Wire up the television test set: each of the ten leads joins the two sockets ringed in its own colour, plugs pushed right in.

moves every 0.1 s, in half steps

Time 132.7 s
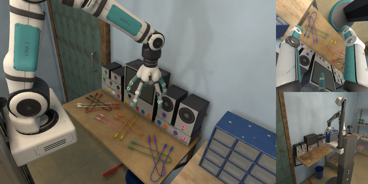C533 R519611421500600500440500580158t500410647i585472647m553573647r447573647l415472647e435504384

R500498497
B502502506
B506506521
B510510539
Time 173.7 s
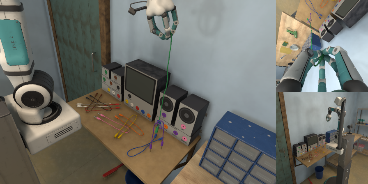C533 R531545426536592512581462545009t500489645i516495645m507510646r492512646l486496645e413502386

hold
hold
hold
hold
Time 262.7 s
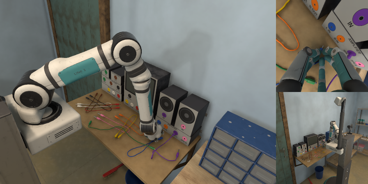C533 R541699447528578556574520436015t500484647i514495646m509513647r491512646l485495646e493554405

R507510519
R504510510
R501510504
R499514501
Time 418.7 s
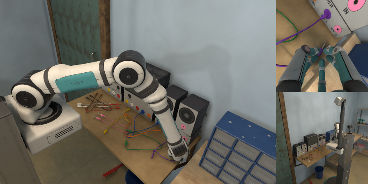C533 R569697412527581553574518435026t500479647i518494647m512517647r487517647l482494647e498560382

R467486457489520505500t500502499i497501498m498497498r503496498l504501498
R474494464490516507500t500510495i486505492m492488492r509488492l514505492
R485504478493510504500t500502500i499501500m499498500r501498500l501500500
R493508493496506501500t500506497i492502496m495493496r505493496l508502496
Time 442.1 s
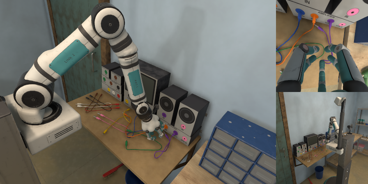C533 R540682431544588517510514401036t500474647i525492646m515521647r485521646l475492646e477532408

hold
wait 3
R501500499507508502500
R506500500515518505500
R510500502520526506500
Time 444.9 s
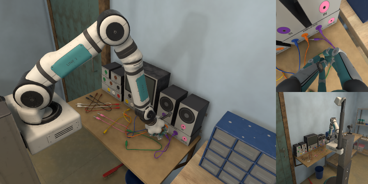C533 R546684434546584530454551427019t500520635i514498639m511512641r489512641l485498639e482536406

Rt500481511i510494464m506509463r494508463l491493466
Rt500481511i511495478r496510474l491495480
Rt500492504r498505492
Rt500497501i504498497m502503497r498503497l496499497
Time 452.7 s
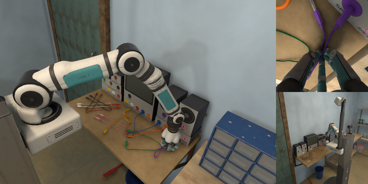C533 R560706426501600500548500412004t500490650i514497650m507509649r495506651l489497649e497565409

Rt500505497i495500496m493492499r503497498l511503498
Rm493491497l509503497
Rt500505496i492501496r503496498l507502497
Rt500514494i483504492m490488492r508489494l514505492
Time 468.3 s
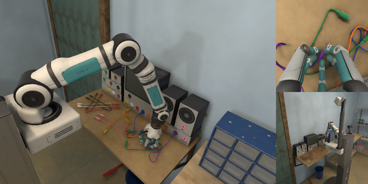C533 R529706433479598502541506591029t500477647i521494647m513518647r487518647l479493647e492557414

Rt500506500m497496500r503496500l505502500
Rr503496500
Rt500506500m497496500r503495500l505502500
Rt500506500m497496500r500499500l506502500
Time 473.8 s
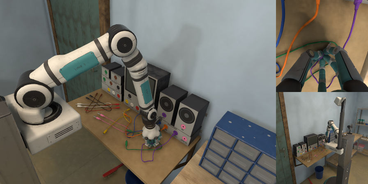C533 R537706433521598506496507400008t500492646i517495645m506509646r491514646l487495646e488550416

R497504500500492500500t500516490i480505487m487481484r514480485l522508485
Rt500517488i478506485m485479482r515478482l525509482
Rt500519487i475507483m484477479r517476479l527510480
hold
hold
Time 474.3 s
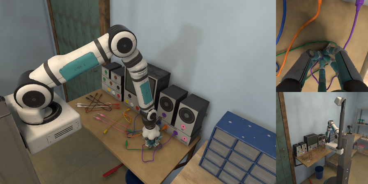C533 R537706433521598506498506400008t500492645i517495645m506509646r491514646l487495646e488550416

R499498499500500500500
hold
hold
hold
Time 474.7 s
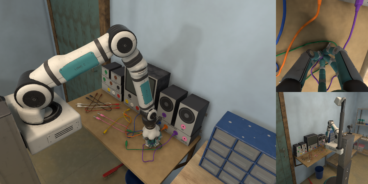C533 R537706433521598506498506400008t500492645i517495645m506509646r492514646l487495646e488550416

R499498499
hold
hold
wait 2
Rt500511493i485504491m490486489r510486490l515506490
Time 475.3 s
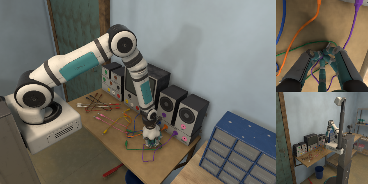C533 R537705433521598506498506400008t500492645i517495645m507509646r492514646l487495646e488550416

Rt500501499i499500499m499499499r501499499l502501499
Rt500499500i501500500m500501500r499500500l499500500
Rm500501500r499500500
Rt500500499i501500500r500500499l500500499
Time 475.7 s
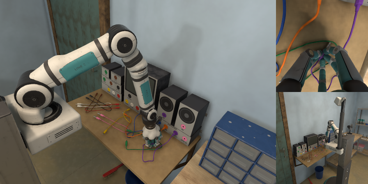C533 R537706433521598506498506400012t500490646i518494645m508510646r491516647l485494646e488550416

Rt500499499i502499500m500501499r500500499l500500499
Rt500496499i505498500m502504499r498503499l496499499
Rt500487500i509497501m506509500r494506500l491498500
Rt500486501i511496501m508510501r492508501l489497501
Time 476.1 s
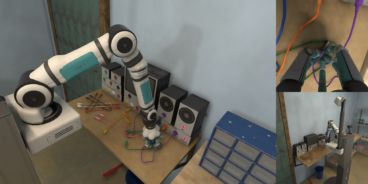C533 R537706433521598506498506400019t500485645i522493645m509514645r489518646l482494645e488550415

Ri508497501m506507501r495505501l493498501
Ri504499501m503504501
Ri500500501r500499500
R497500500i498500500
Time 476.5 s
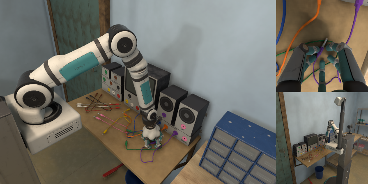C533 R537706433521598506498506400036t500475646i530490647m515521647r484523647l475492646e488550415

R496502501i497501500
R496500501501498501500
Ri497501500
R497492500i497501500
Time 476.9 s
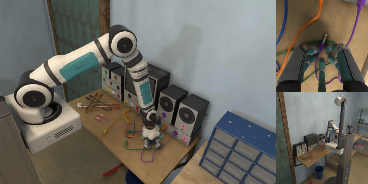C533 R537706434520598506499507400036t500475646i527491647m515521647r484522647l475492646e488550416

R497484500
R499472499
R499458499
R497450497
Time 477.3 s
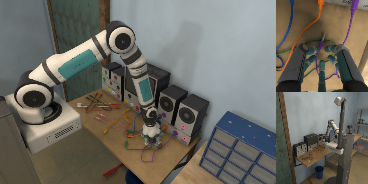C533 R537700434520598507499507400036t500475646i525492647m515521647r484522647l475492646e486545415

R499444499
R499454499
R499476499
hold
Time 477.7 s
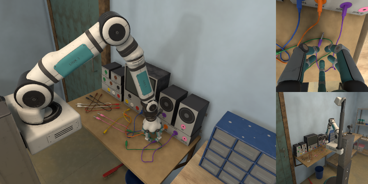C533 R537691433520598507499507400036t500475646i525492647m515521647r484522647l475492646e482539413

hold
hold
hold
R497498497500498497500t500502500i497501500m498497500r502498500l502501500
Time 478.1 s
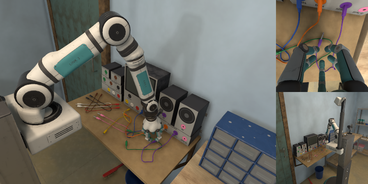C533 R537691433520598507499507400036t500475646i525492647m515521647r484522647l475492646e482539413

R496500496502496493500t500506500i495502500m497496500r504495500l506502500
R492500494504494487500t500509500i495502500m497496500r506492500l509503500
R487500496506488483500t500504500i494502500m497496500r503496500l504502500
R483500494507486479500t500504500i494502500m497496500r503495500l505502500
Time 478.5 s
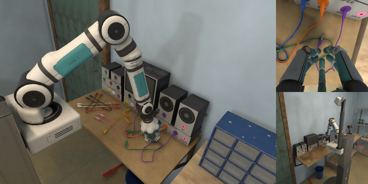C533 R535692433530595512507510401022t500482646i519494647m512516647r489516647l481494647e481538412

R480502488509484472500t500501500i498500499m499498499r501498499l501501499
R476504484511482465500t500506497i491503495m495493495r506492495l509503495
R475506485515482464500t500501500i498500500m499498500r501499500l502500500
R476510487518484466500t500504498i494502497m496495497r504495497l506502497
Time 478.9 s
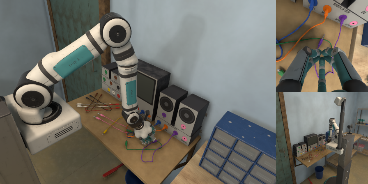C533 R531693430550583525523516404013t500485645i513496645m509512645r492511645l486496645e483539410

R480518488518488472500t500509495i486505491m491488492r508488492l513504492
R486520491515492480500t500517489i476508482m485480483r515480482l523508483
R493516496509496489500t500497502i503499502m502503502r498502502l496499502
R496510499504498496500t500497502i503499502m502503502r498503502l496499503
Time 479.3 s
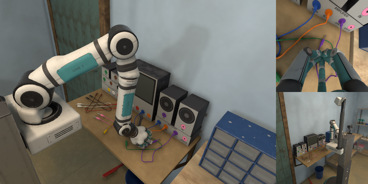C533 R529696429558574535530520407007t500487644i510496643m507509644r494508644l489496643e490548407

R497504500t500497502i504499502m502502502r498502502
Ri501500500
Rt500507497i491503495m494492495r506492495l509503495
Rt500499501i503499502m501502502r498503502l498500502
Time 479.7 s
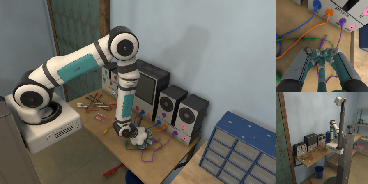C533 R528697429558573536531521407006t500488645i510497643m507509644r494508644l490496644e491549407

hold
Rt500497502
hold
hold
R507500504
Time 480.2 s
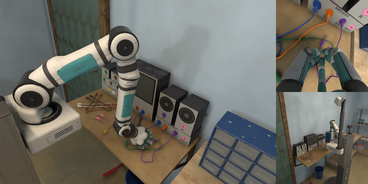C533 R529697429558573535530521407015t500485647i514495646m509512647r491512647l486495647e491549407

R517500512
R521502516501498499500
R521502516
R521504516
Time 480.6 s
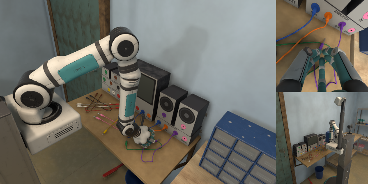C533 R533697433558573536531521407015t500484647i514495646m509512647r491513647l486495647e491550408

R521506516
R522506517499498499500
R521506516
R518508513
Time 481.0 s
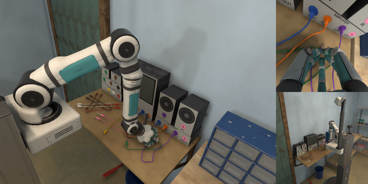C533 R538699437558573536532520408015t500484647i514495646m509512647r491513647l486495647e491552411

R515510510
R508512506
R503512503
R500514500
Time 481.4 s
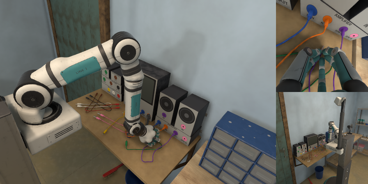C533 R541702439558573536532520408015t500484647i514495646m509512647r491513647l486495647e492555412

R500514500
R499514499
R499516499l498502501
R499514499l497503501
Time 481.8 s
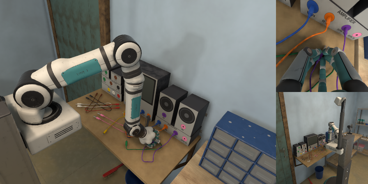C533 R541705439558573537532520408015t500484647i514495646m509512647r494514646l488492646e493558412

R499512499r496499501
Rr494499502l494504502
hold
Rr493499502l493505502
Rr492499502
Rr491498502l493506502
R497500497l492507503
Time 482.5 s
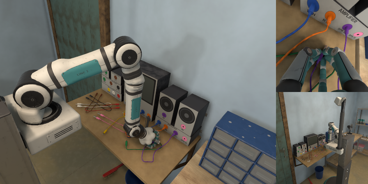C533 R541706439558573537532520408015t500484647i514495646m510513647r495514646l488491646e494559412

R493494496r490498502
R480494488r490497502l492508502
R469496480r491496501l494509501
R464496477r492495500l495509500
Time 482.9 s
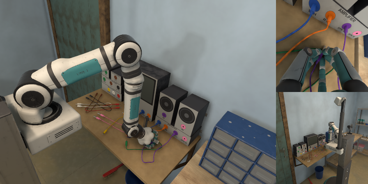C533 R538705437558573537532520408017t500484647i514495646m509513647r490515648l483493648e493558411

R466494480
R476484484r494494498l498509499
R486474491500498500500r496493498l500509499
R493460498500496500500r498492497l503508498
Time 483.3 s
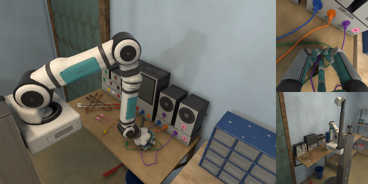C533 R533701434558573537533520408020t500484647i514495646m509513647r485517649l477495649e492554409

R498448507501494499500r500491497l506507497
R504436521501490499500r501490496l508507496
R509428536500484500500r502489495l509507495
R516428548500482500500r503489495l509507495
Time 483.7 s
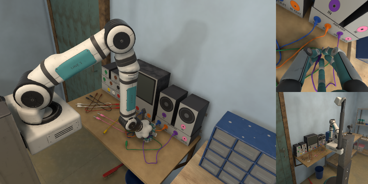C533 R534688439555572542540521411019t500484647i514495646m509513647r487516648l479495649e486542408

R522436554501482499500r503488495l509508494
R530450557501482499500l509508495
R534462559501484499500r501488496l509508495
R536478552501490499500r501488495l509509495
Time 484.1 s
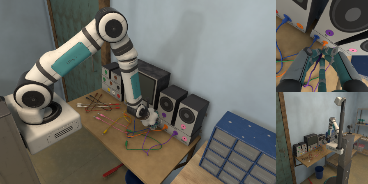C533 R540677452550572549552521417017t500484647i514495646m509513647r491515647l483494647e480535411

R532492539501494501500
R519498523r499488495l508510495
R508498509l507511495
R501498501
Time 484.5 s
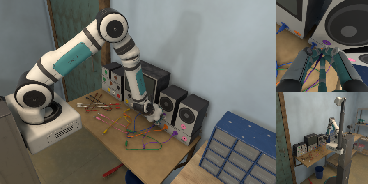C533 R545676458548572550554521418016t500484647i514495646m509513647r492514647l485493647e480536413

hold
Rr498487496l507512495
hold
Rr497487496
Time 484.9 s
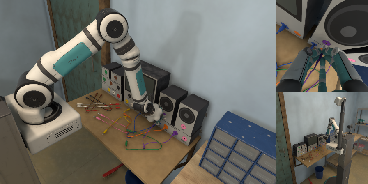C533 R545676458548572550554521418016t500484647i514495646m509513647r492514647l485493647e480536413

Rr497486495
Rl507513494
Rr496486494
Rl507514494
hold
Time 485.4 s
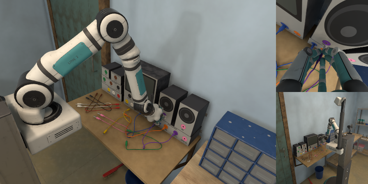C533 R545676458548572550554521418016t500484647i514495646m509513647r492514647l485494647e480536413

hold
Rr496485494l507514493
R500500500
R504500504500502500500r495484494l507515493
R506500506
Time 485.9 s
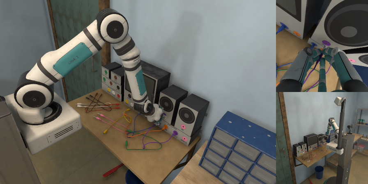C533 R546676459548572550553521418016t500484647i514495646m509513647r492514647l485494647e480537413

R504498507
R506498506r495484494
R504498504l507516493
R504498504r495483494
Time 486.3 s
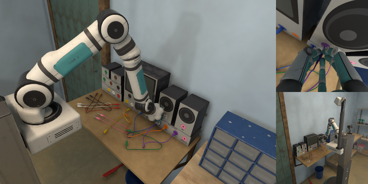C533 R547676460548572550553521418016t500484647i514495646m509513647r491514647l485494647e480537414

R504496504
R503498503
R501498501l508516493
Rr495482494
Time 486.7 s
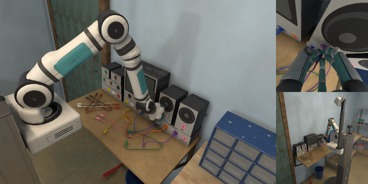C533 R548676461548572550553521418016t500484647i514495646m509513647r491514647l484494647e480538414

Rr495482494l508517493
Rr495481493
Rl509517492
Rr496481492
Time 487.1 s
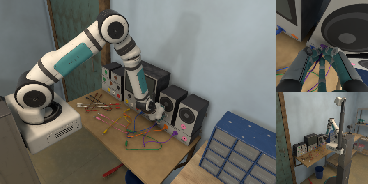C533 R548676461548572550553521418017t500484647i514495646m509513647r490514647l484494647e480538414

hold
hold
R499496499l510518491
R499494499r496481492
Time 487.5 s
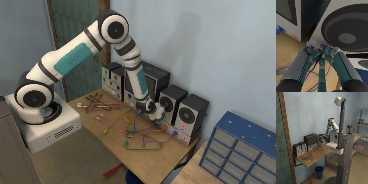C533 R548676461548572550553521418016t500484647i514495646m509513647r490514647l484494647e480537414

R500494500r496480492
R503496503r496480491
R506498506r497480491l511519491
R506498506l511519490
